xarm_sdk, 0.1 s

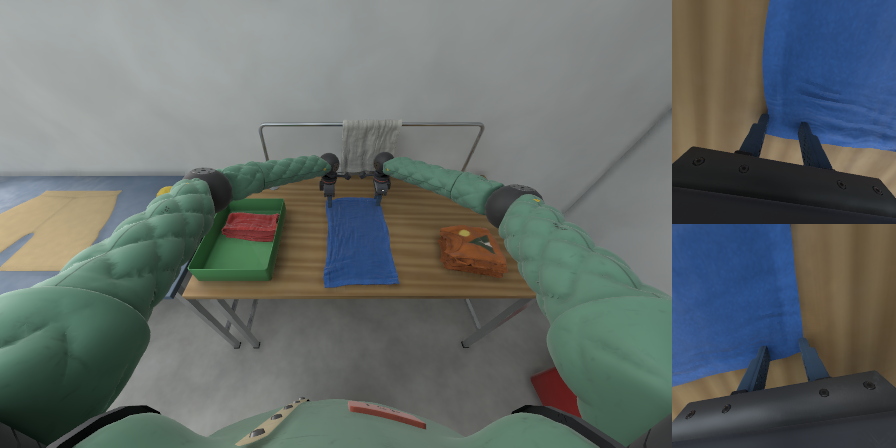R 981 -202 15, 0 1 -100, 100 1 0, 41. L 972 29 15, 0 0 -100, -100 -1 0, 42. Base. Head 0 46. Camera 146 -2 730, 69 0 -73, 0 -100 0
right.set_servo_cartesian([980.8, -201.9, 15.3, 179.8, -0.4, 90.4])
right.set_gripper_position(318)
left.set_servo_cartesian([971.6, 28.9, 15.1, 179.9, 0.3, -89.5])
left.set_gripper_position(322)
base.move(0.0, 0.0, 0.0)
head.move(0.0, 46.0)

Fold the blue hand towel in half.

right.set_servo_cartesian([978.2, -201.7, 9.2, 180.0, -0.5, 90.4])
right.set_gripper_position(295)
left.set_servo_cartesian([969.0, 29.0, 10.2, 179.8, 0.3, -89.5])
left.set_gripper_position(299)
